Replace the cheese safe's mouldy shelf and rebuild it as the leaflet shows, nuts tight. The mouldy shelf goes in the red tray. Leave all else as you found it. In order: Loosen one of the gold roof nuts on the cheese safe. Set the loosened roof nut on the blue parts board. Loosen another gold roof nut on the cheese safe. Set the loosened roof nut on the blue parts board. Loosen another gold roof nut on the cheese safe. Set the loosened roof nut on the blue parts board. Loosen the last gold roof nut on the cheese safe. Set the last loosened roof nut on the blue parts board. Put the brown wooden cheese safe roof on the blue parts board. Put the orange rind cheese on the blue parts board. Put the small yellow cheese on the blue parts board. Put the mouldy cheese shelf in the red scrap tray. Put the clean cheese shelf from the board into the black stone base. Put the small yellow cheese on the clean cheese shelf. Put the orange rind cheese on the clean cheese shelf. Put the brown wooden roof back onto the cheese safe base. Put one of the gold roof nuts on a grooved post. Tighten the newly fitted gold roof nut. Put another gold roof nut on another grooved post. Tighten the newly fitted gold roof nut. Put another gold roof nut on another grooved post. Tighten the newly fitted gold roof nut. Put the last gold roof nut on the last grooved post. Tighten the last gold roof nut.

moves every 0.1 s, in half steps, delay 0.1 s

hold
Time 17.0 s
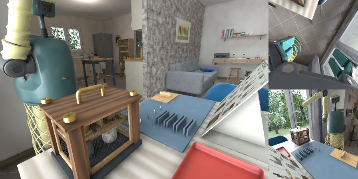C518 R377509333500600500441500419112e366403444

Re488494496
Re471488491
Re473488492
hold
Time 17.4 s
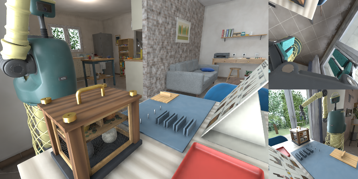C518 R376510333500600500442500419112e362401443

hold
R501498502 B502500501
B511500504
B525500509
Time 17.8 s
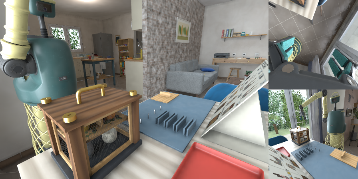C518 R378509333500600500442500419112e364401442

B538500513
B548501517
B553501520
B554501518
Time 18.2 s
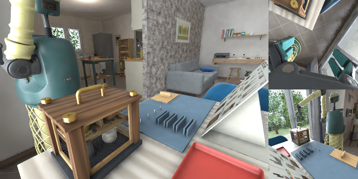C518 R404509324500600500446500416112e383401433

B550501517
B541501514
B528500509
hold
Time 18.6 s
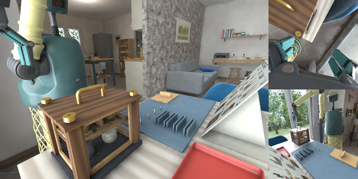C518 R427510317499600500450500414112e401401425

hold
hold
hold
hold
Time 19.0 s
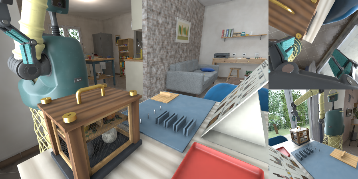C518 R427509317500600500450500414112e402401425

hold
hold
hold
hold
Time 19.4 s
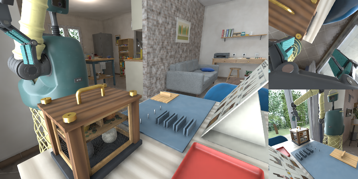C518 R427509318500600500450500414112e402401425

R521502509500524500460
R545506518500550500460e543520524
R565510525500566500460e528514516
R571510528500576500460e508504507
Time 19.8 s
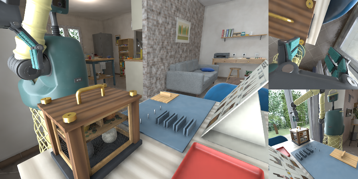C518 R434510320500600500430500429078e407403428

R569508528500578500471e502502503
R571508528500578500500e503502501
R575510531500580500500e503502498
R574508529499580498500e504502495
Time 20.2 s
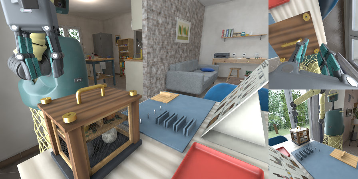C518 R452513327499600500401499488040e409405429

R571510528499580498500e505502493
R573510527499580498500e507504489
R573510527501582497500e509506488
R573510527501582497500e508506486
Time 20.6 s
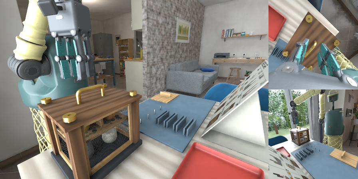C518 R468515333500600500412500548040e412406428

R571508528500580500500e515508489
R571508528500580500500e523514496
R574510529499580498500e522514494
R572512530499580498500e517512486
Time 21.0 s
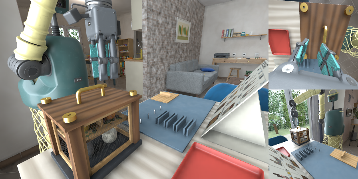C518 R484517339499600500456500590040e416409426

R571508528501580497500e513510479
R560514524501566497500e513510479
R544522516499550498500e516512484
R524518509499530498500e510508490
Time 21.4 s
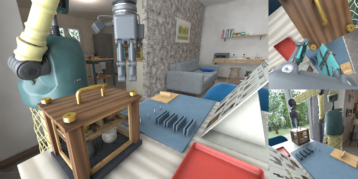C518 R497521344499600500504500600040e420412423

R509506504
hold
hold
hold
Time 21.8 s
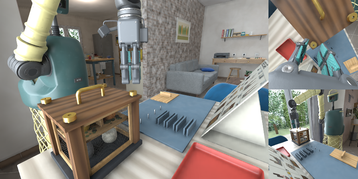C518 R498522344500600500509500600040e421412422

hold
hold
R501524502
R503548501
R504552500
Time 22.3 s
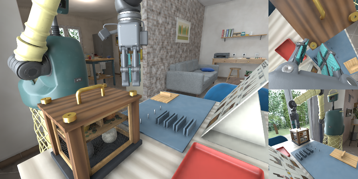C518 R499527344500600500509500600040e422414421

R501538502
R499520503
hold
R500500500
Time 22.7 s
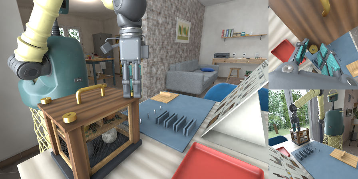C518 R499532345500600500509500600040e424415420

hold
R500498500500500500472
R500498500
hold
hold
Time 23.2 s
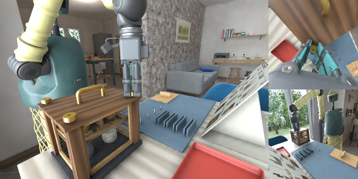C518 R499532345500600500509500600021e424415420

hold
R500500500500498500500
R500500500500494500500
R502500499500476500500
R502500499500452500500
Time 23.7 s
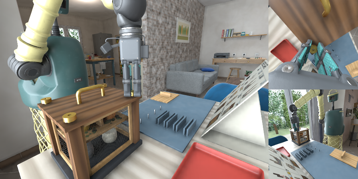C518 R499532345500600500505500600021e423415419

R502500499500422500500
R502500499500400500500e453482426
R502500499500392500500
R502498499502390499500
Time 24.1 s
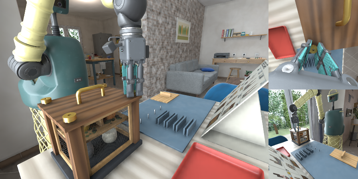C518 R499532345500600499446500584021e415411406

R502498499502388499500
R502498499503388501500e449502407
R502498499503390501500
R502498499502390499500
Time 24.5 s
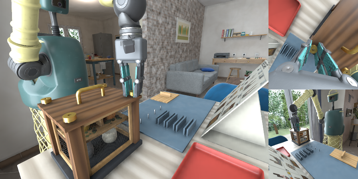C518 R499532345500600499401500516021e405411388

R502498499502388499500e456518410
R502498499500390500500
R502496499500390500500e460530414
R502496499501388502500
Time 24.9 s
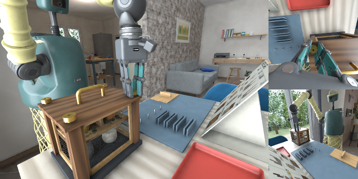C518 R498533345500600499416500446021e398414375

R502496499503390501500
R502496499502390499500
R502496499500390500500e471542425
R502496499500390500500
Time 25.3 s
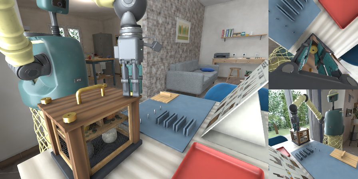C518 R498533345499600500494500400021e389424354

R502494499502390499500
R503494501502388499500
R504494500500388500500e482550444
R504494500500388500500
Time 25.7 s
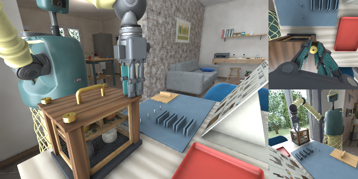C518 R498533345499600500570500429021e385434341

R503494498502390499500
R502494499502390499500e487546457
R503494501500390500500
R504494500500396500500e493542467
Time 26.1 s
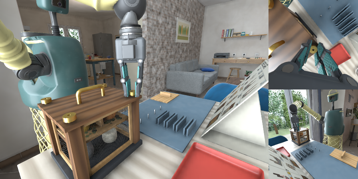C518 R498533345499600500600501504021e383443333

R504494500500436500500
hold
R503494501499496498500
hold
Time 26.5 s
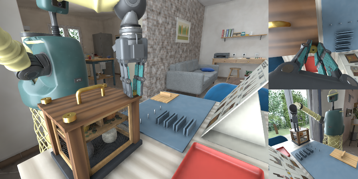C518 R498533345499600500591500541021e382447330

R503494501499500498512
R504494500499502498500
R503496501500504500500
R499500503500512500500
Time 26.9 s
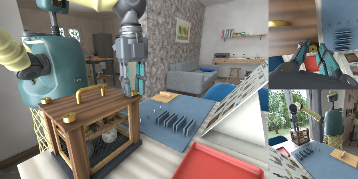C518 R499532344500600500591500541033e382447330

R498500501500528500500
R498500501500560500500
R498500501499592498500e502468524
R499498503499608498500
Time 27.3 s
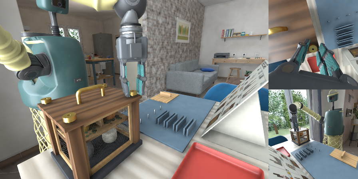C518 R499532344500600500600500508033e383442334

R498498501502608499500
R500498500502610499500e509458541
R500500500500610500500
R500500500500610500500
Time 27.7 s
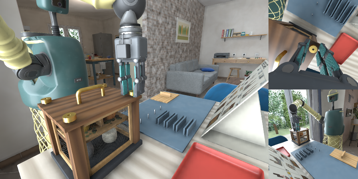C518 R498532344500600501572500431033e385432343

R501498502500608500500e516456553
R499498503500608500500
R500500500500608500500e521458562
R500500500500610500500
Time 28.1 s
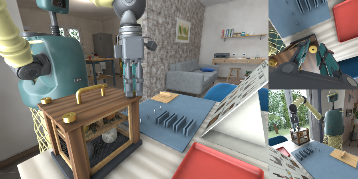C518 R498532344500600501498501400033e390423356

R500498500498610501500e526462570
R498498501498608501500
R499500503500608500500
R501500502499608498500
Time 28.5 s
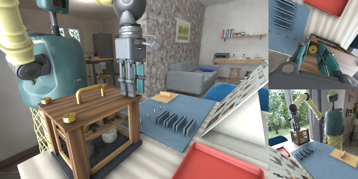C518 R498532344500600500424500435033e397415372

R500500500499608498500e537478576
R500500500500610500500
R498500501500608500500
R501500502500608500500e544492581
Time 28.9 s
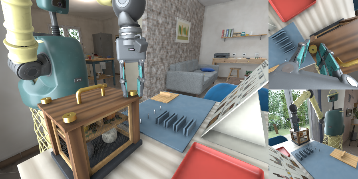C518 R498532344500600500401500513033e406411390

R501498502500610500500
R500500500500610500500
R500500500498600501500e543508572
R500500500498562501500
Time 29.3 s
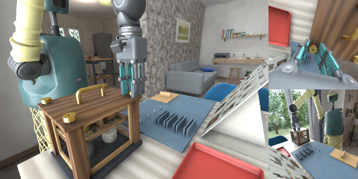C518 R498532344500600500443500582033e416411407

hold
hold
hold
hold
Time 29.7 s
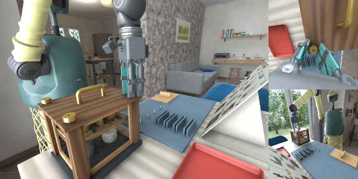C518 R498532344500600500458500591033e417412409

hold
R498500501500498500479
R498500501500494500500
R501498502500486500500
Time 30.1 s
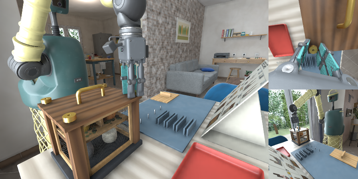C518 R498532344500600500457500590023e416411408

R500498500500474500500
R498498501500440500500
R498498501500408500500
R498498501501392502500
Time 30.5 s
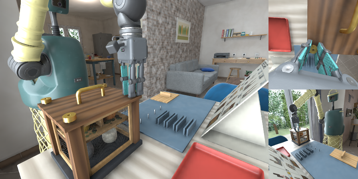C518 R499532345500600499429500571021e411410400

R500498500503388501500e450504409
R500496500503390501500
R500496500503390501500e453514409
R500496500501392502500
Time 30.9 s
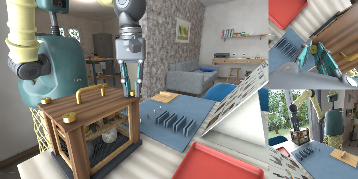C518 R499532344500600499400500505021e404411387

R500496500501390502500e457524412
R500496500503390501500
R500496500503390501500
R500496500500392500500
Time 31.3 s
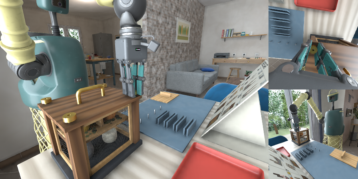C518 R499533345500600500429499429021e395416368

R500494500500392500500e467540427
R500494500500392500500
R500494500502390499500
R500494500500392500500e479546438
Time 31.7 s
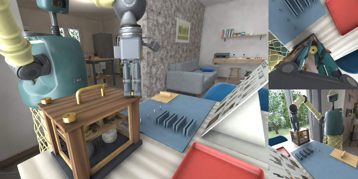C518 R498533344500600500516500401021e387427350

R500494500501392502500
R500494500501390502500
R501494502500392500500e487544452
R501494502500392500500
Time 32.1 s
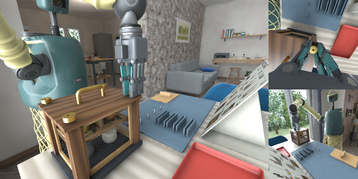C518 R498533344500600500584500445020e384437338

R501494502500390500500
R501492502500392500500e491544464
R501492502500398500500e493542467
R501492502500436500500e496524481
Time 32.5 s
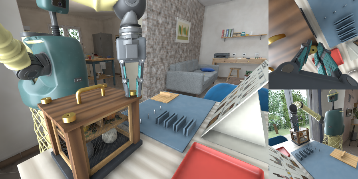C518 R498533344500600500597500524020e382446330

R499492503500478500500
hold
hold
R499494503500504500512
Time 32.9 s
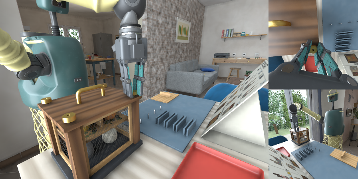C518 R498533344500600500591500542020e382448329

R499494503500506500500
R499494503500514500500
R501500502500528500500
R501502502500560500500
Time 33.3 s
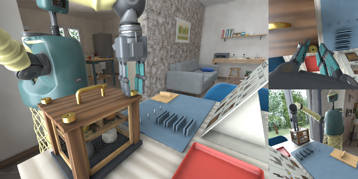C518 R498532344500600500594500534033e382446330

R499500503500592500500e506468527
R499498503500606500500
R500500500502608499500
R500500500500610500500e510456542
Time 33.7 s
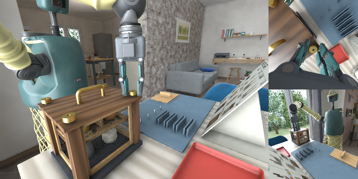C518 R498532345500600500595500467033e384438337

R499500503500610500500
R501498502499610498500
R500498500499610498500e516456553
R498498501500608500500
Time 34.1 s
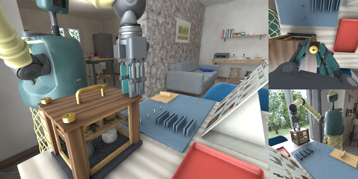C518 R498532344500600500538500408033e387428348

R498500501500608500500
R501500502500610500500e525460564
R501498502500610500500
R500500500500610500500
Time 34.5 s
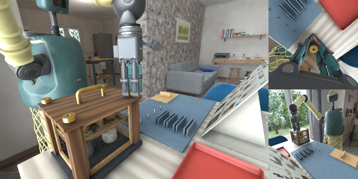C518 R498532345500600500457500410033e392419363

R500500500500608500500e531468574
R499500503500608500500
R500500500500610500500
R500498500498610501500e539480581
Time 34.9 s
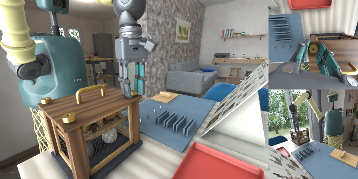C518 R498532344500600501408500461033e398414375

R501500502498608501500
R498500501499608498500
R498500501499608498500
R500498500500608500500e545502578
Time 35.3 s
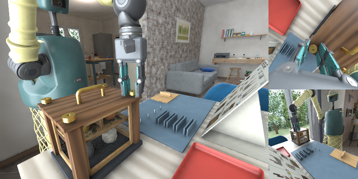C518 R498532344500600500410500543033e407410393

R501500502500602500500
R500500500500562500500
hold
R499500498
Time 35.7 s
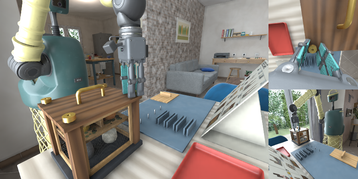C518 R499532345500600500458500591033e416411408

hold
R501500502498500501500
hold
R500500500500498500479
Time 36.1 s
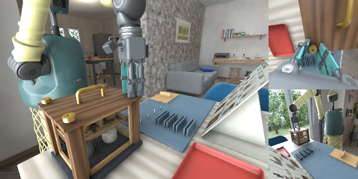C518 R499532345500600500458500591033e416411409

R500500500500496500500
R500500500500492500500
R499500503500482500500
R498498501500456500500
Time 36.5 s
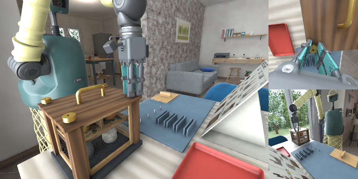C518 R499532344500600500455500589021e416411408

R498498501501422502500e461494437
R498498501501398502500
R498498501503390501500
R499498503503390501500
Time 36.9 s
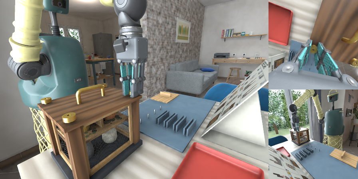C518 R499532344500600499411500546020e407411393

R499498503503390501500e452512408
R499498503503388501500
R499496503503388501500
R499496503501390502500e460530414
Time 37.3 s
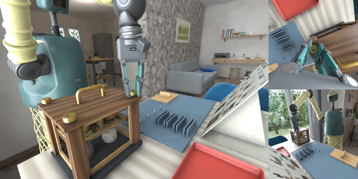C518 R499532344500600499407500464020e398414375

R499496503501390502500
R499496503501390502500
R499496503501390502500
R499496503501392502500e471544425
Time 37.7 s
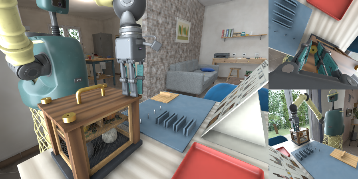C518 R499532344500600499455499411020e392419362

R499496503501390502500
R499494503503390501500
R499494503503392501500e480548440
R499494503501392502500
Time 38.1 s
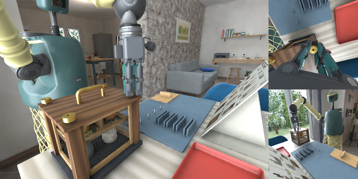C518 R498532344500600499545500411020e386431344

R501494502501390502500e485548449
R501494502501390502500
R501494502501390502500
R501494502500390500500e489544460
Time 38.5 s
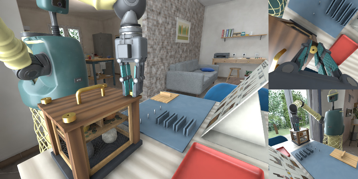C518 R498532344500600500593500464020e384439337

R501494502500392500500
R501494502501416502500
R501494502500460500500
R501494502500490500500
